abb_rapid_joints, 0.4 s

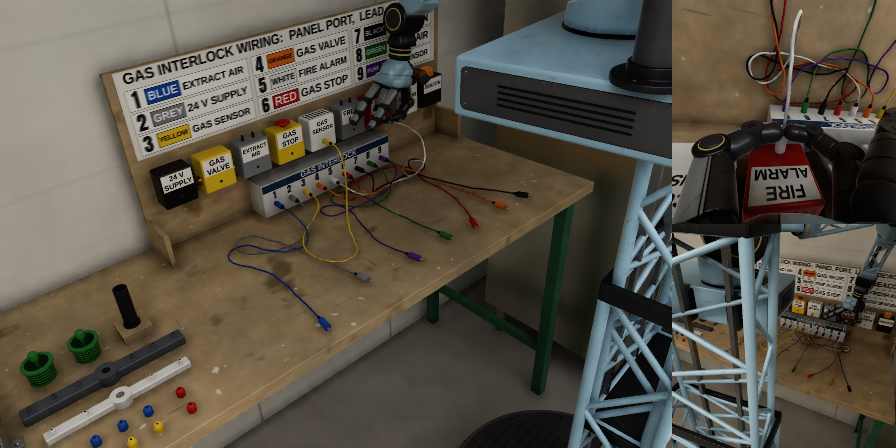R joints 48 76 35 79 -41 40 -93, 757 -286 148, 4 17 -98, -2 99 17, 0, tips 0 -13 158, 30 125 157, 0 9 160, -30 126 156. Torso joints 831. Base. Camera -261 834 757, 65 -55 -53, -69 -72 -9
MoveAbsJ [47.6,75.7,35.3,79.1,-40.6,40.1,-93.1], vmax, fine, tool0;
g_MoveTo 0.0;
Set_thumb [0.0,-13.0,158.1];
Set_index [30.3,124.9,156.8];
Set_middle [0.0,9.4,159.8];
Set_ring [-30.3,125.5,155.7];
Set_torso [830.9];
Set_base [0.0,0.0,0.0];

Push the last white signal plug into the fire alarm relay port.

MoveAbsJ [47.0,76.3,35.7,77.2,-40.3,41.1,-93.7], vmax, fine, tool0;
Set_thumb [0.0,-7.6,154.4];
Set_index [30.3,127.1,154.6];
Set_middle [0.0,0.6,154.7];
Set_ring [-30.3,125.0,156.2];
Set_base [0.1,0.0,0.0];
